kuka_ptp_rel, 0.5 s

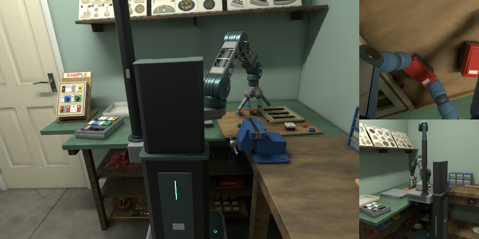R joints 74 -40 41 91 3 45 -61, 473 -425 42, 3 -6 -100, 91 42 0, 39, tips 0 -27 156, 118 0 144, 0 31 157, -118 0 144. Torso joints 579. Base. Camera -894 -99 539, 92 10 -37, 8 -100 -6

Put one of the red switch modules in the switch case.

PTP_REL {A1 -1.38, A2 -1.25, A3 -9.48, A4 2.76, A5 0.79, A6 6.73, A7 2.79}
GRIP(23.7)
SET_index({index_x -8.5, index_y 0.0, index_z 6.0})
SET_middle({middle_x 0.0, middle_y -1.4, middle_z -0.7})
SET_ring({ring_x 8.5, ring_y 0.0, ring_z 6.0})
